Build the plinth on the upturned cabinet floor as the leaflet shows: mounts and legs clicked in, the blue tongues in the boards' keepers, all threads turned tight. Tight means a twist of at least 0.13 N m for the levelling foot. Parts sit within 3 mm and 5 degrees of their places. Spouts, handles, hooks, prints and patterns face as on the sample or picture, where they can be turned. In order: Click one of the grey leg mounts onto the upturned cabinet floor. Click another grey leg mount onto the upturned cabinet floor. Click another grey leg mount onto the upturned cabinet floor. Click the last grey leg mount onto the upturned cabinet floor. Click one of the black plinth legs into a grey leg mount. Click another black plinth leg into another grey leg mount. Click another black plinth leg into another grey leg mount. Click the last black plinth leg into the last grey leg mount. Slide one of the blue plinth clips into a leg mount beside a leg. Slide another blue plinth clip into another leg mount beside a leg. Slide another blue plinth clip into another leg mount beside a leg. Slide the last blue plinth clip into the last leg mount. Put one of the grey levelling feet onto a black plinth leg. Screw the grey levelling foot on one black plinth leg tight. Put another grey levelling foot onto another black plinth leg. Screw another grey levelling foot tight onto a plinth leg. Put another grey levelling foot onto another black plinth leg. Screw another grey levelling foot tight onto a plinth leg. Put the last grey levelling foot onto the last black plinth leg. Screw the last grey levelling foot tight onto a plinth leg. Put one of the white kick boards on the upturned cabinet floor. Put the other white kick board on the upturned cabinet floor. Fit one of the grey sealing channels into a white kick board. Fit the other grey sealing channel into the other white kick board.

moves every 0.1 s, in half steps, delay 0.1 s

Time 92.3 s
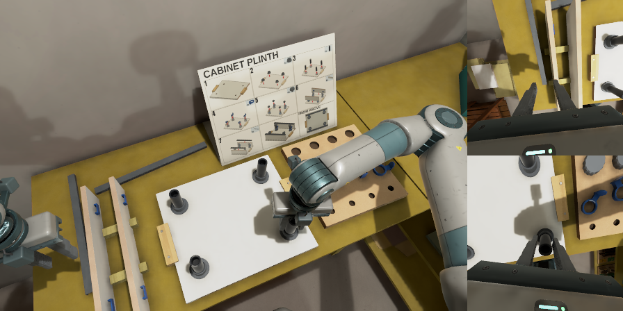C557 R538689315500600500600500503040e615629349 L403664288500600500593500538045e386596204

R502430498
R502442498
R502458498
R502476498
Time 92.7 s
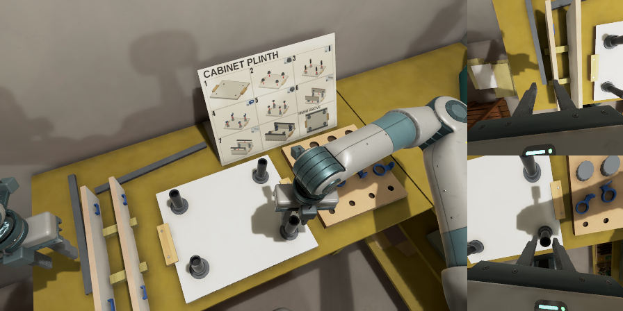C557 R538677315500600500600500503040e614621349 L403664288500600500593500538045e386596204

hold
R502494498
R502496498500500500473
R502498498
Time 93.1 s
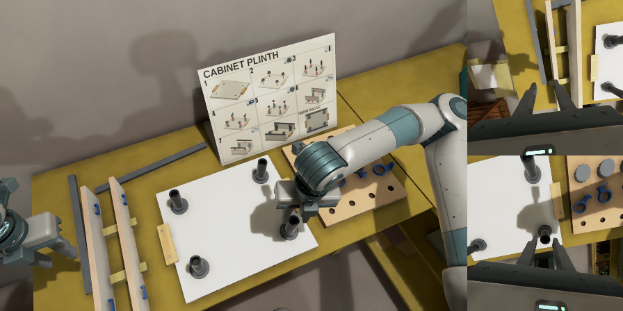C557 R538675315500600500600500503040e614621349 L403664288500600500593500538045e386596204

hold
hold
R502500498
R502506498
R502516498
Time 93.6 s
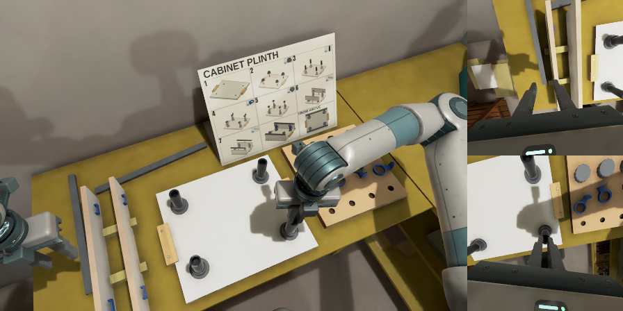C557 R538675315500600500600500503013e614621349 L403664288500600500593500538045e386596204

R502526498
R502530498e502516500
R502530498
R504538499
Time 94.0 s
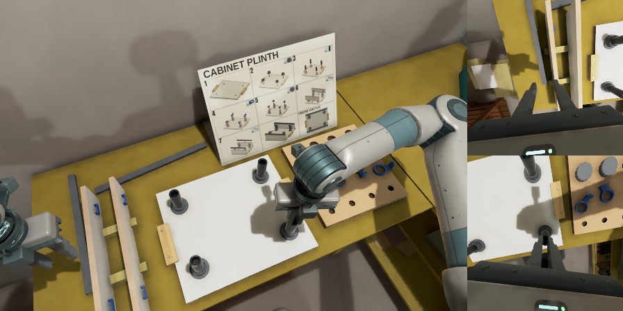C557 R538677315500600500600500503013e614622349 L403664288500600500593500538045e386596204

hold
hold
hold
R504540499
hold
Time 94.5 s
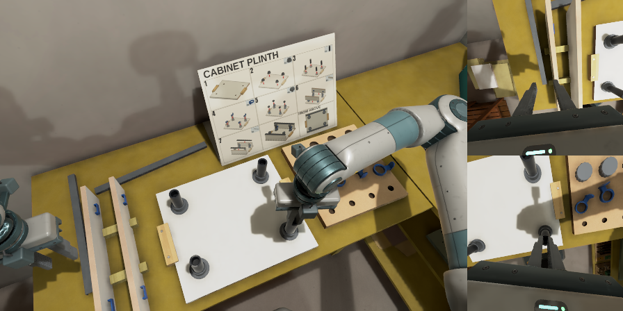C557 R538677315500600501600500503013e614622349 L403664288500600500593500538045e386596204

hold
R504520499
R504502499
R504488501
R507476504
R521466517502506500500
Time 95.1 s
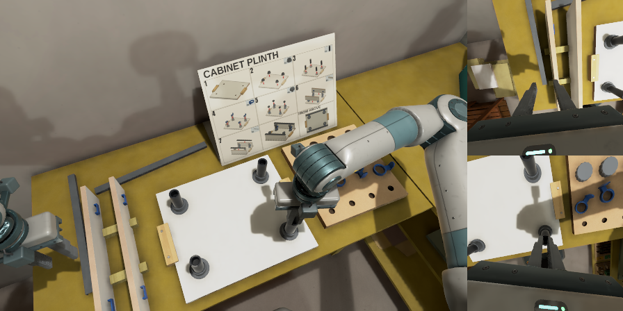C557 R538677315500600500600500503013e614621349 L403664288500600500593500538045e386596204

R540464535502514502500
R563482562502522502500
R582504585500528500540e614514475
R594522597500532500540e623522467
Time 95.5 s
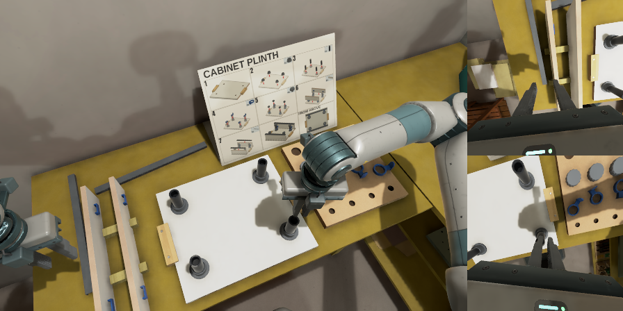C557 R544672321500600500600500495013e627620346 L403664288500600500593500538045e386596204

R596534600500534500534
R586546587500530500500
R571552572500524498500
R546552546
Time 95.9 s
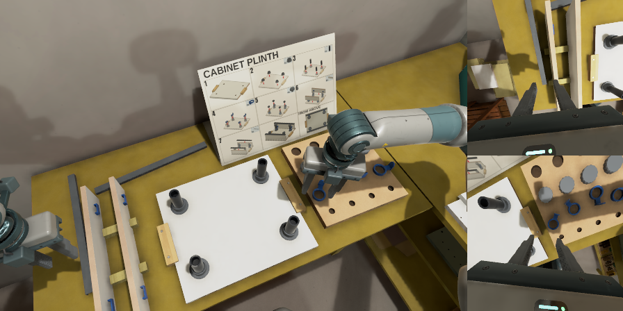C557 R557677336499600500598501479058e641624342 L403664288500600500593500538045e386595204

R526546524502508498500
R511530508
hold
hold
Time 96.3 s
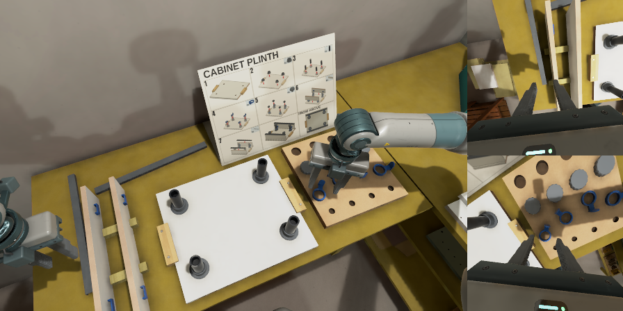C557 R563685342500600500596500473058e647628339 L403664288500600500593500538045e386595204

hold
hold
R500512498
R501524496
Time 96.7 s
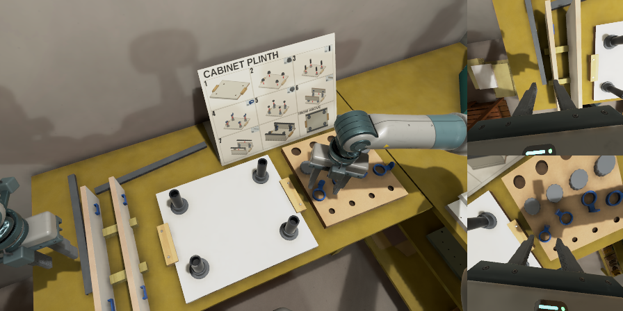C557 R563686342500600500596500473058e647629339 L403664288500600500593500538045e386595204

R501544496
R500556498
R502554498
R502542498
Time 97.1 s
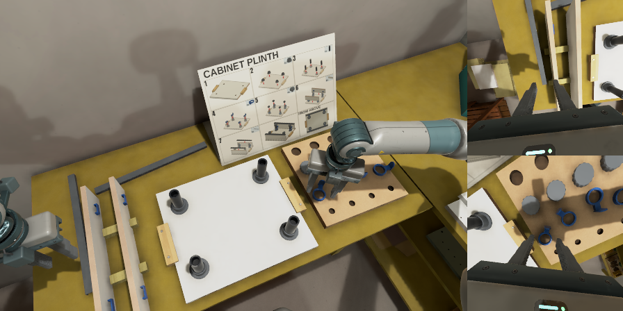C557 R563693341500600500596500473058e647632339 L403664288500600500593500538045e386595204

R502524498
hold
hold
R500500498500500502460
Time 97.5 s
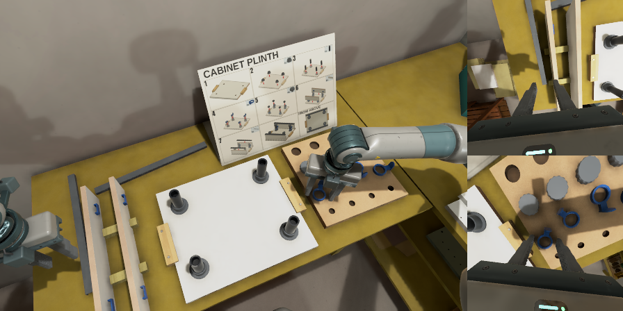C557 R563697341500600500596500473058e648635339 L403664288500600500593500538045e386595204

R500498498500500502460
R500498498500500500460
hold
hold
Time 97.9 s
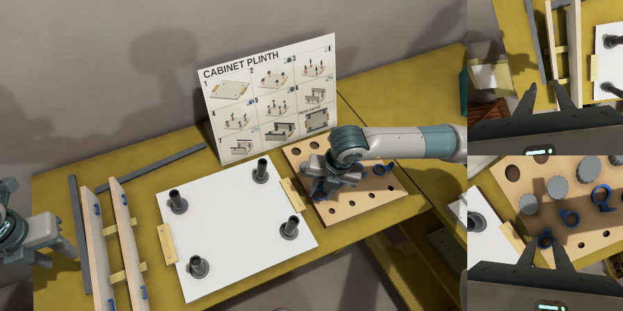C557 R563697341500600500596500473038e648635338 L403664288500600500593500538045e386595204

hold
R500488500
R494476499
R470460498500496502500e468478516
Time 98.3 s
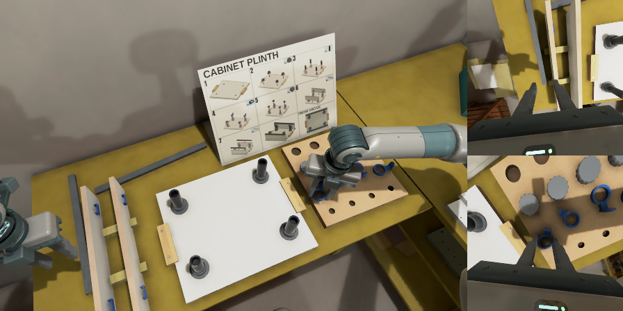C557 R563696341500600500596500473038e648635339 L403664288500600500593500538045e386595204

R442450494500490500500e437470530
R410448491500484500500
R388454489500478500500
R373460490500474500500
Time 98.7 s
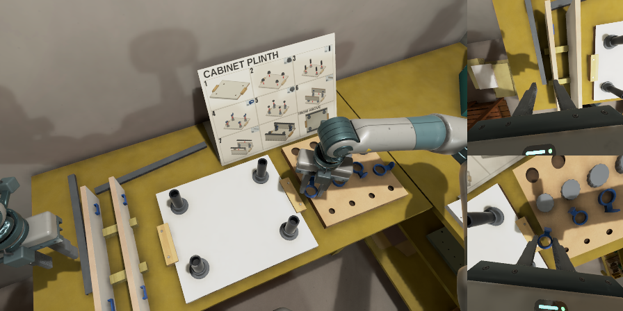C557 R553689341500600500598500478038e639631342 L403664288500600500593500538045e386595204

R368464489500474500500
R368468489502474500500
R366470486502474502500
R366470486502472502500e363478510
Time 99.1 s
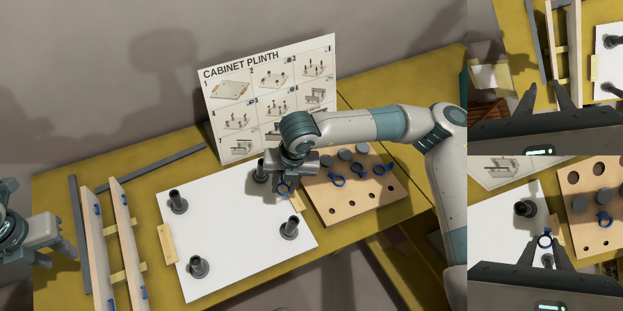C557 R531683339501600500600499493038e617628349 L403664288500600500593500538045e386595204

R366470488502472502500e364476504 Le501504506
R368472489500472502500
R368470489500474502500
R368472489502474502500
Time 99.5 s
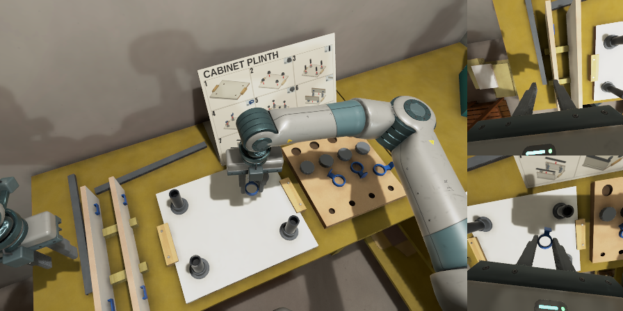C557 R506678337501600499599500511038e589623350 L403664288500600500593500538045e386596204

R368472489502474502500
R366472488502472502500
R366472488502472502500
R366474488502472502500
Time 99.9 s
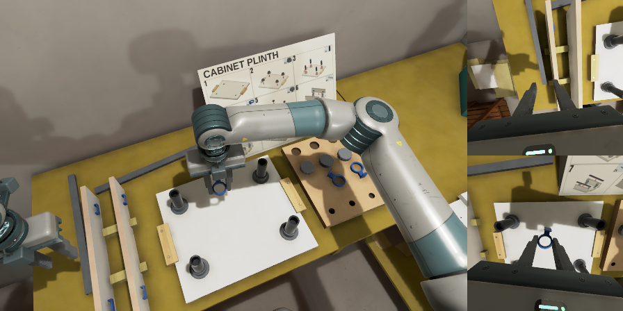C557 R486674336500600499597500524038e573621347 L403664288500600500593500538045e386596204

R369480489502474502500
R380490489502478502500
R398500491502482502500
R430512494502488502500
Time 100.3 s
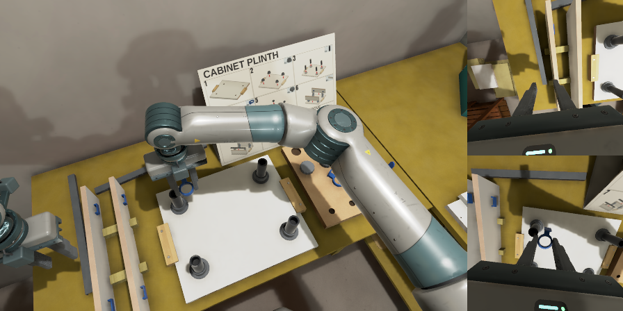C557 R463672334501600499592500539038e547617336 L403664288500600500593500538045e386596204

R462518498
R485516501
hold
hold
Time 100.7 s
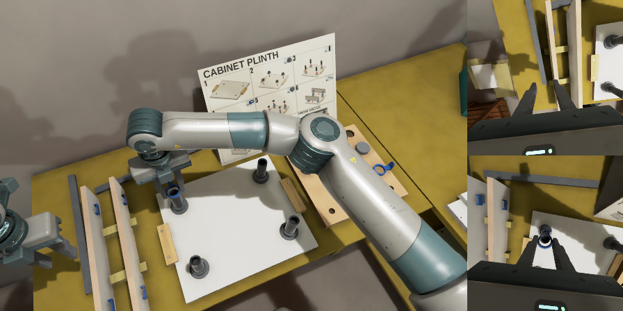C557 R458674334500600500591500541038e543618334 L403664288500600500593500538045e386596204

hold
hold
R502504498
R502510498
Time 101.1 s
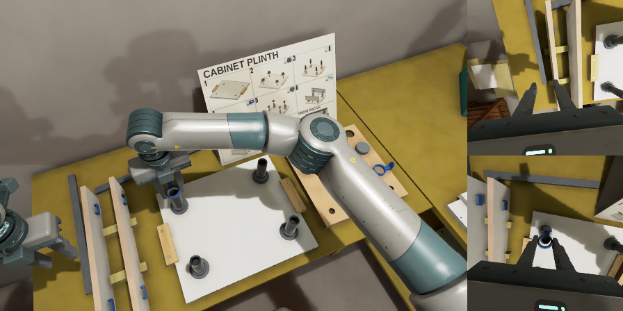C557 R458675334500600500591500541038e543619334 L403664288500600500593500538045e386596204

R502516498
R502518498
R502518498
R504516499
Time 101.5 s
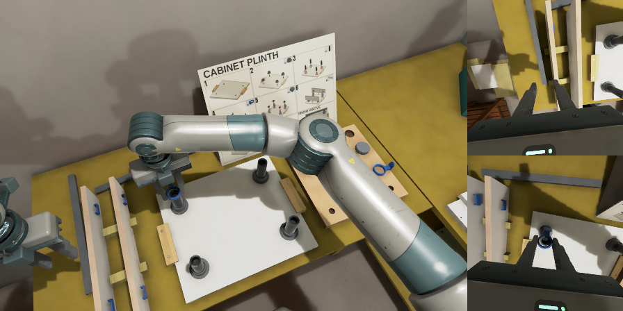C557 R458677334500600500591500541038e543620334 L403664288500600500593500538045e386596204

R504508499
R502506498500500500510
R502504498500500498507
hold
